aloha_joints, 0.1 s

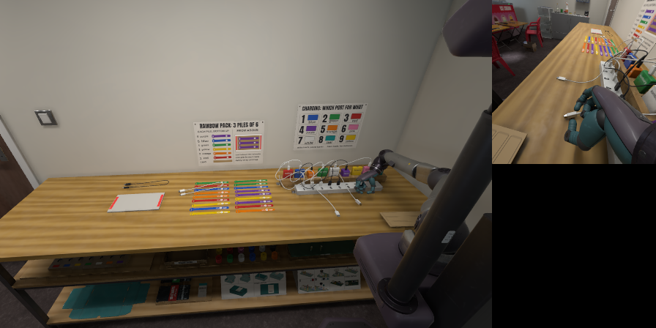R joints 39 94 75 42 139 -100 104, 563 -86 55, -50 3 -87, 5 100 0, 9, tips 18 30 105, 18 64 107, 6 44 73, -10 40 65, -22 39 59. Torso joints 721. Base. Camera -382 535 823, 85 1 -52, 0 -100 0
[0.680, 1.645, 1.300, 0.730, 2.428, -1.741, 1.817, 0.10, 0.018, 0.030, 0.105, 0.018, 0.064, 0.107, 0.006, 0.044, 0.073, -0.010, 0.040, 0.065, -0.022, 0.039, 0.059, 0.721, 0.000, 0.000, 0.000]

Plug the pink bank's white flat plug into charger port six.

[0.533, 1.693, 1.257, 0.620, 2.350, -1.846, 1.599, 0.14, 0.017, 0.027, 0.106, 0.018, 0.066, 0.107, 0.007, 0.044, 0.073, -0.010, 0.040, 0.067, -0.021, 0.039, 0.060, 0.721, 0.000, 0.000, 0.000]
